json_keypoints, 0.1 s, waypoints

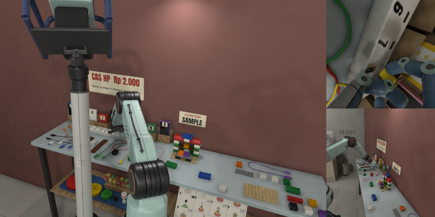R 689 280 34, 72 -7 -69, 66 -24 71, 25, tips 0 27 98, 16 9 131, -15 7 131. Base. Camera -654 -125 829, 91 12 -39, 14 -99 4
{"arm": {"points": [602.3, 287.9, 116.1, 674.3, 285.4, 17.4, 704.0, 274.3, 49.8], "thumb": [0.0, 27.4, 98.3], "index": [15.7, 8.9, 131.3], "middle": [-15.1, 6.9, 130.8]}, "base": [0.0, 0.0, 0.000]}

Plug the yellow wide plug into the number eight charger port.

{"arm": {"points": [603.2, 286.9, 118.1, 676.0, 284.2, 21.0, 700.2, 275.2, 46.1], "thumb": [0.0, 5.4, 120.3], "index": [18.7, 10.9, 132.3], "middle": [-18.1, 10.9, 132.8]}, "base": [0.3, 0.2, 0.000]}
